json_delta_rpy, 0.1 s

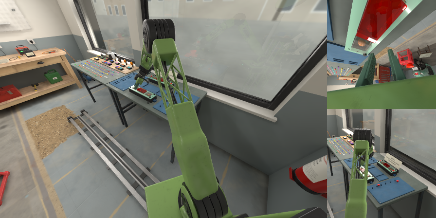R 993 182 914, 18 50 -85, -98 12 -13, 33. Base. Head -16 42. Camera 20 172 1474, 71 -20 -67, -28 -96 0

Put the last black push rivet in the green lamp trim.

{"arm": {"position": {"x": -25.5, "y": -14.5, "z": -4.9}, "rotation": {"roll": -5.6, "pitch": 0.2, "yaw": 5.4}}}
